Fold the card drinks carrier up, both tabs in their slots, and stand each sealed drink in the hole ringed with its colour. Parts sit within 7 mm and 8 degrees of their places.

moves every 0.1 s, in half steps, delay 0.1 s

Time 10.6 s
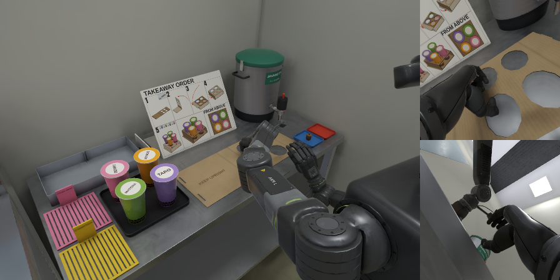C534 R580670481452477585475411462040t515519624i521574625m504574625r488575622l472577609e661679397 L547687500516598513556502417024t516480606i516426608m506456574r490460566l479461559e529627398

L500500498
L500504498
L499508496
L499508496
L499510496
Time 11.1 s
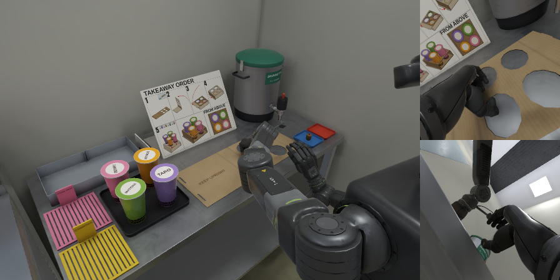C534 R580670481452477585475411462040t515519624i521574625m504574625r488575622l472577609e661679397 L547689500516598513556502417024t516480606i516426608m506456574r490460566l479461559e530628398

L502510498
L500508498
L500498498
Lt501500501
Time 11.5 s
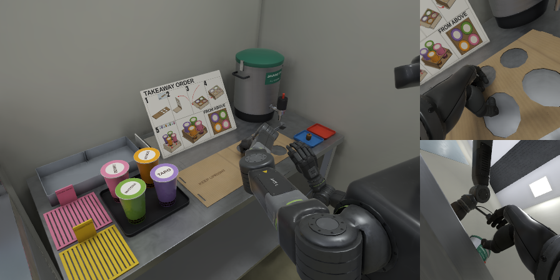C534 R580670480452477585475411462040t515519624i521574625m504574625r488575622l472577609e661679397 L547690500516598513555502417024t516480606i516426608m506456574r490460566l479461559e531628398

hold
hold
L497498496
hold
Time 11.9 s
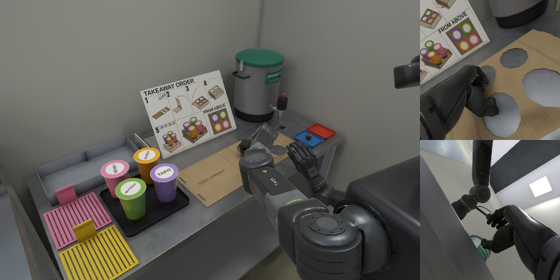C534 R580670481452477585475411462040t515519624i521574625m504574625r488575622l472577609e661679397 L547690500516598513556502417024t517480606i516426608m506456574r490460566l479461559e531628398

Lt501496500i501505500
L500498498t500495500
Li501505500
Lt500497500i501505500
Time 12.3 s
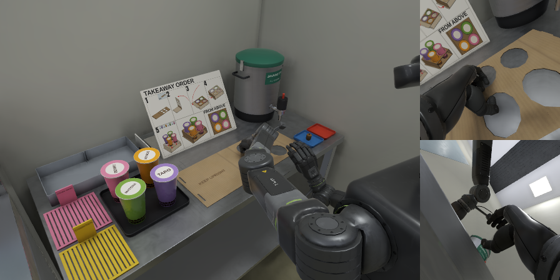C534 R580670481452477585475411462040t515519624i521574625m504574625r488575622l472577609e661679397 L547690500516598513556502417018t517476606i517430608m506456574r490460566l479461559e531628398

Li500505500
Lt500498500i500505500
Lt500498500i500505500
Lt500497500i500505500
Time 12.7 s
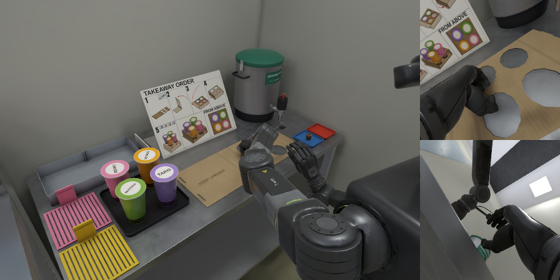C534 R580670481452477585475411462040t515519624i521574625m504574625r488575622l472577609e661679397 L547690500516598513556502417013t517474606i518436608m506456574r490460566l479461559e531628398

Lt500501500i500501499
Lt500498499i501503498
Lt500497498i501504497m500500497r500500497l500500498
Lt500496498
L500500498t500495498i501506498m500500497r500500497l501500497
Lt500495498i501507497m500500497r500500497
